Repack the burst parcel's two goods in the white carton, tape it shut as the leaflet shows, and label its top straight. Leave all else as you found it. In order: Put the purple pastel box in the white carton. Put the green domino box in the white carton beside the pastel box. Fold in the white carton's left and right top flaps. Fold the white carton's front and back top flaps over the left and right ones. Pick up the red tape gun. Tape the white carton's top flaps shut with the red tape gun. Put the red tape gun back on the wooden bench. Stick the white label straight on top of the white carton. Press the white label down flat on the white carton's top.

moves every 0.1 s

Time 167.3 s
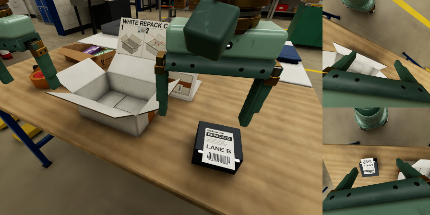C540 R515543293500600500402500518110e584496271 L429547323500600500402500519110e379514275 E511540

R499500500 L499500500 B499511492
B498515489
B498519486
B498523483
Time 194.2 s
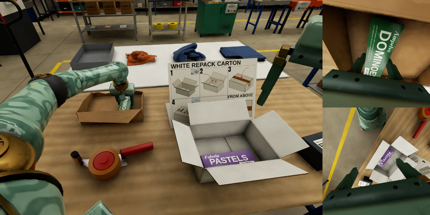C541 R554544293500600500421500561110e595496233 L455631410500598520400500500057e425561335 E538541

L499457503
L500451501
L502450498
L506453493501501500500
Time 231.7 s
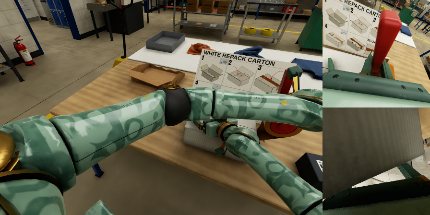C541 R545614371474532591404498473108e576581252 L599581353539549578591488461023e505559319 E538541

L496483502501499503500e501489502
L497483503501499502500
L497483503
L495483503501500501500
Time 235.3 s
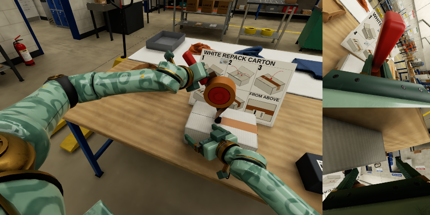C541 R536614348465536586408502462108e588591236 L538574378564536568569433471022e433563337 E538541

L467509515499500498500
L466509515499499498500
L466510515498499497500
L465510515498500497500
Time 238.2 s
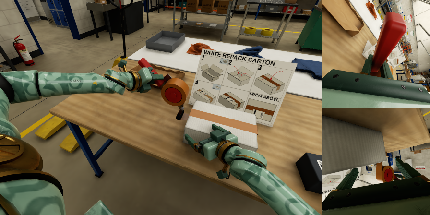C541 R536614348465536586408502462108e588591236 L500584394565535567566430473022e401551323 E538541

L500454501505500512500
L502453500505500513500
R500503499 L503457499505500512500
R501492497 L502466498504500507500
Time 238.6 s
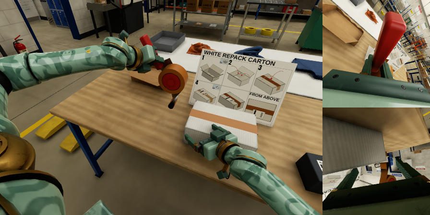C541 R536614348465536586408502462108e588591236 L500567394558542570578446468022e403547325 E538541

R505481494497500501486 L500475497
R521479489496501500500 L499479495
R539486485493502499473 L498481494
R550492483492502498500
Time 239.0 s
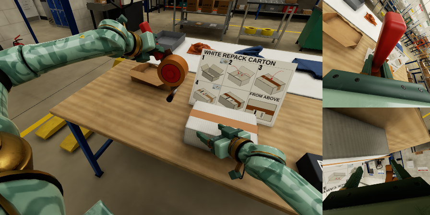C541 R545607344467542584407500463077e597585233 L499556392556543571580450466022e403545325 E538541

R553495483491501497484 L500496499
R553496483491501497500 L500499500
R553495483492502497484
R554495482492502497500
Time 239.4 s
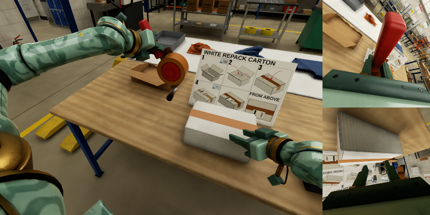C541 R564605337470553580406500465048e610573225 L499555392556542571580450467022e403545325 E538541

R554496482491502497495
R553495483491502497500
R552495483491502497500
R552495482492502497500
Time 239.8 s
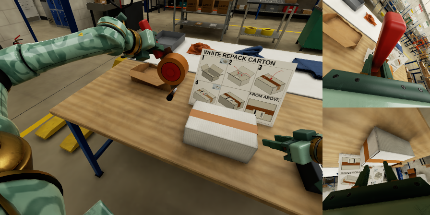C541 R591604329476565572405500468040e617563218 L499555392556542571580450467022e403545325 E538541

R549496483492502498500
R530497489495501499500
R510499496
hold
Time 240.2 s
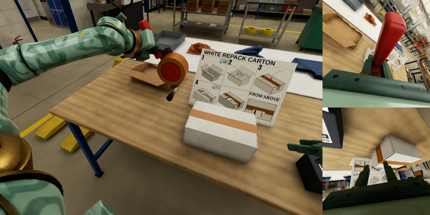C541 R604603325478571567405500470040e619560215 L499555392556542571580450467022e402545325 E538541

R499499500
hold
hold
hold
L500498499
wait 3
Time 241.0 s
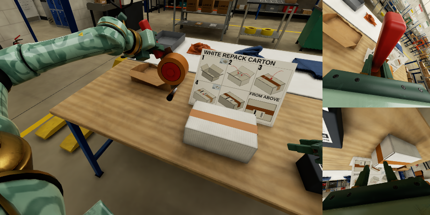C541 R604602325478571567405500470040e619560215 L499555392556542571580450467022e403545325 E538541

B502503498
B505508496
B509514493
B513520490
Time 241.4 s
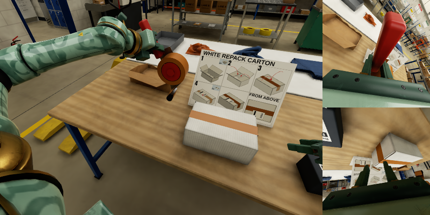C541 R604602325478571568405500470040e619560216 L499555392556542571580450467022e402545325 E538541

B517525487
B520529485
B522533483
B524536481
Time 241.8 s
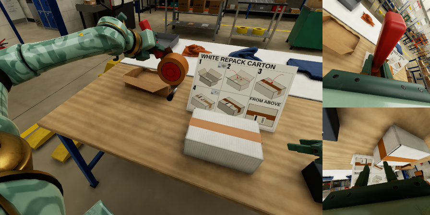C541 R604603325478571567405500470040e619560215 L499555392556542571580450467022e402545325 E538541

B525538480
B526539480
B526539480
B526539480
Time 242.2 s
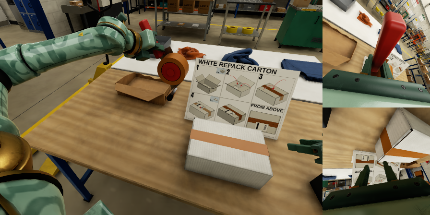C541 R604602325478571567405500470040e620560215 L499555392556542571580450467022e403545325 E538541

B525538481
B524535482
B521531483
B519528485
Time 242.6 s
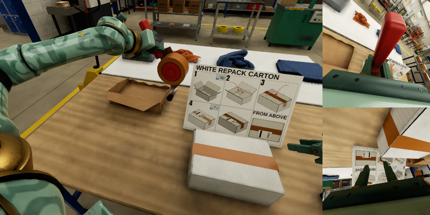C541 R604603325478571567405500470040e620560215 L499555392556543571580450467022e403545325 E538541

B516523488
B512518491
B508513494
B504507496
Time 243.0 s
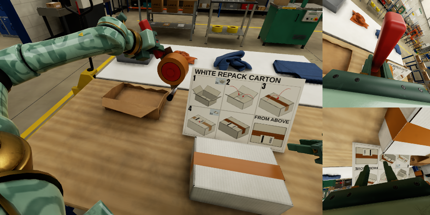C541 R604603325478571567405500470040e620560215 L499556392556543571580450467022e403545325 E538541

hold
hold
hold
hold
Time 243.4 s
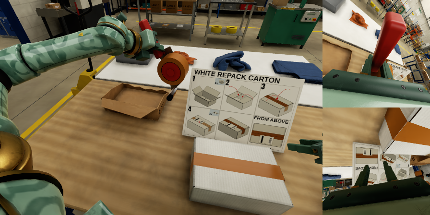C541 R604602325478571567405500470040e619560215 L499555392556542571580450467022e403545325 E538541

hold
L498504495497508509500
L497511490494515518500
L494517485493517520500
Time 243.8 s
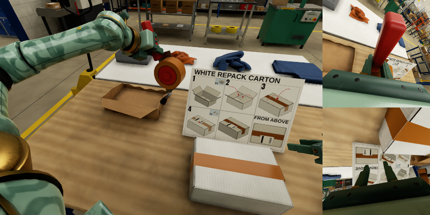C541 R604602325478571567405500470040e619560215 L498558390557554562582460459022e403544326 E538541

L492523482493518521500
L489528478493518521500
L487533475493518521500
L484537472493518522500
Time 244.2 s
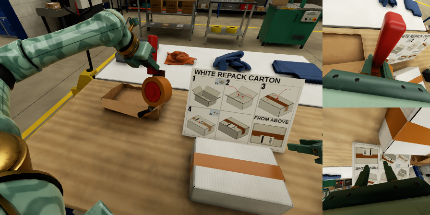C541 R604603325478571567405500470040e619560215 L494571381549577541578482440022e404544326 E538541

L482540470492518522500
L481543468492518522500
L480544467492518522500
L479544467492518522500
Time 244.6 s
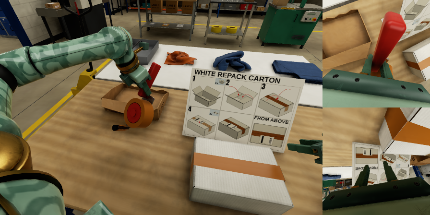C541 R604603325478571567405500470040e619560215 L486590368529593522562499422022e405546326 E538541

L479542468492518522500
L479541469493518523500
L480539470493518523500
L481535472492518524500
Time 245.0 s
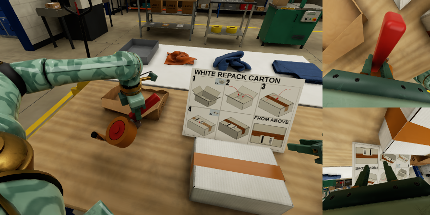C541 R604602325478571567405500470040e620560215 L477608356501600508537507408022e408550328 E538541

L482530476492518524500
L484525481492518523500e525511512
L486520484493517523500
L489516489494517522500
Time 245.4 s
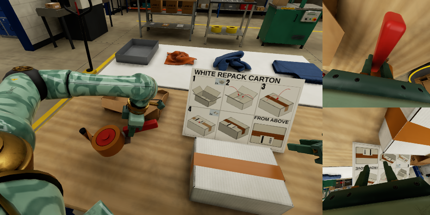C541 R604602325478571567405500470040e620560215 L470620347468595502509505401022e418556333 E538541

L492516493494515519500
L496523497496509512500
L498529499
L498529499
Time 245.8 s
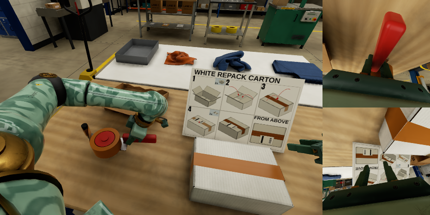C541 R604603325478571567405500470040e619560215 L468630346452588503494500400022e425562335 E538541

L499525499
L499519499
L499514499500500502534
L499507499
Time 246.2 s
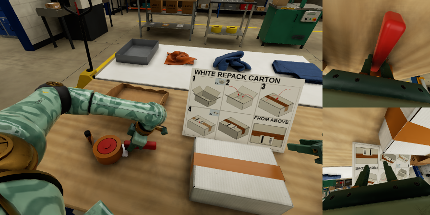C541 R604603325478571567405500470040e619560215 L468639346453588503494500400024e427567334 E538541

hold
hold
hold
hold
E493500
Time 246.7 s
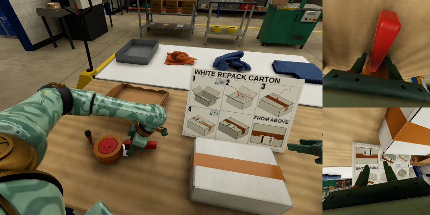C541 R604603325478571567405500470040e619560215 L468640346451587502495500400056e427568334 E538541

E471500
E438500
E405500
E380500
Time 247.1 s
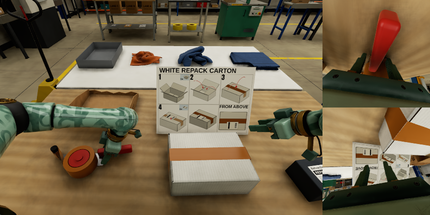C541 R574603350461571559417500445040e618560248 L437640332452587489522500402056e401568310 E522541

E369500
E373500
E392500
E423500
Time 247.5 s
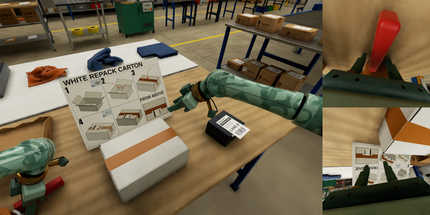C541 R502603370436571531456500410040e592560305 L393640286464587467568500427056e373568249 E492541

hold
hold
hold
hold
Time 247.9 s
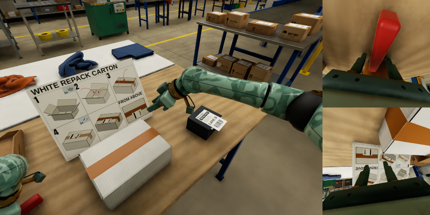C541 R488603370434571525465500406040e584560314 L388640275468587463575500434056e372568236 E486541

hold
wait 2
R517501497494509504500 L502487502
R535503494488517509504 L503474504
R543503492486520511500 L505466505
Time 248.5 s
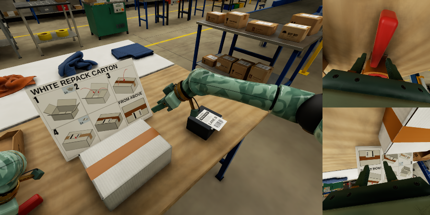C541 R493603369433570526457493410040e592560311 L389636276468587463575500434056e372565236 E486541

R542504492486521510505 L506462505
R540505493485521510500 L505459506
R540504494485520510500 L505460506
R542504493486520510500 L504474504
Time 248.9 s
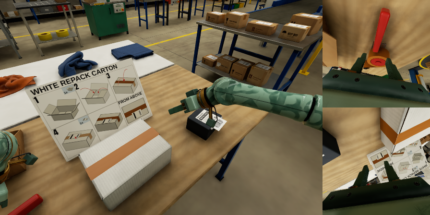C541 R513605366432565533433463435045e607560301 L391618279468587464575500434056e370556239 E486541

R542504493486520510504
R541504493486520510500
R541504493486521510500 L499500500
R542504493486521510500
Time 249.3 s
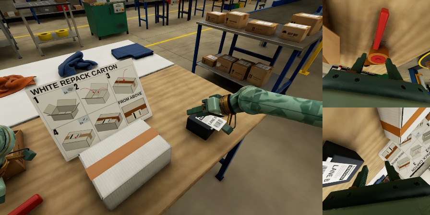C541 R532607363433563541425441468049e619557290 L391616279468587463575500434056e370554239 E486541

R542504493486520510503
R542505494486520510500
R542505494486520510500
R542504493486520510500
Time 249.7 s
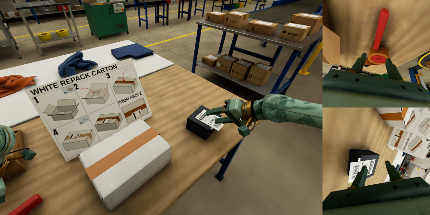C541 R550609361437562547432427505052e627553280 L391615279468587463575500434056e370554240 E486541

R542505493486520510500
R542505493486520510500
R539504494487519509500
R524503496491512505500
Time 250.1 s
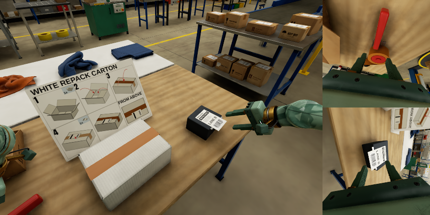C541 R568612358443564552450423540052e632547271 L391615279468587463575500434056e370554240 E486541

R508501498
hold
hold
hold
hold
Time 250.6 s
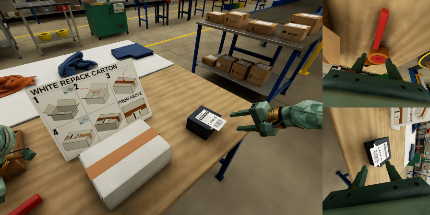C541 R570612358444565551452424544052e632547270 L391615279468587463575500434056e370554240 E486541

R494505501
R489512502
R487516506
R488516510
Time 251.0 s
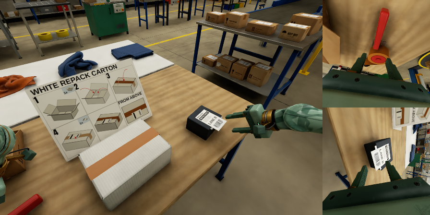C541 R567616359443565551452424544052e630550274 L391615279468587463575500434056e370554240 E486541

R488512511
R489508510
R490504509e493504512
R491501509
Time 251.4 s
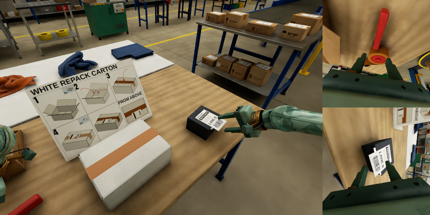C541 R562621364443564551452424544052e627554279 L391615279468587463575500434056e370554240 E486541

R495499506
hold
R500499499
R500499499500500500460
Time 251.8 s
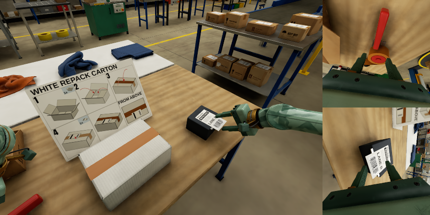C541 R560621365443565551452424544052e626554281 L391615279468587463575500434056e370554240 E486541

R500500500500500500460
R500499500501500500461
hold
R498501501500500500500
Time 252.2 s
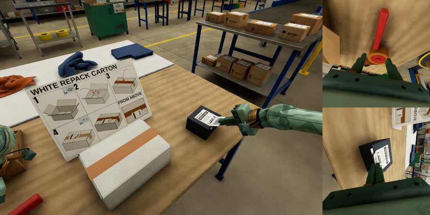C541 R560620366443564552453423543001e626554280 L391615279468587463575500434056e370554240 E486541

hold
hold
hold
R501496498 L500500500
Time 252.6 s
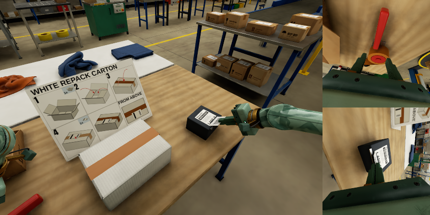C541 R560619366443563553453423543000e626554280 L391616279468587463575500434056e370554240 E486541

R503488496
R504478495
R504472496
R502469498
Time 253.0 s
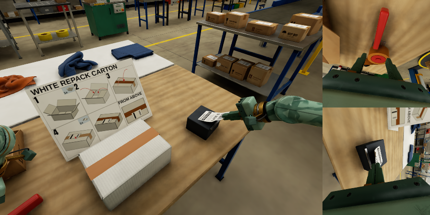C541 R562609364444564552452423543000e628550277 L391616279468587463575500434056e370554240 E486541

R501466499
R501464499
R501465498
R501478498
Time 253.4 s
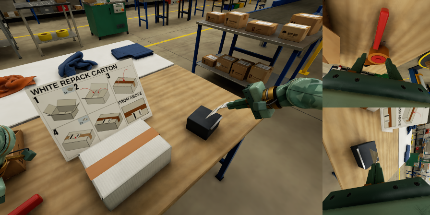C541 R562595363444564552452423543000e631546274 L391616279468587463575500434056e370554240 E486541

hold
R500500501500500501500
hold
hold
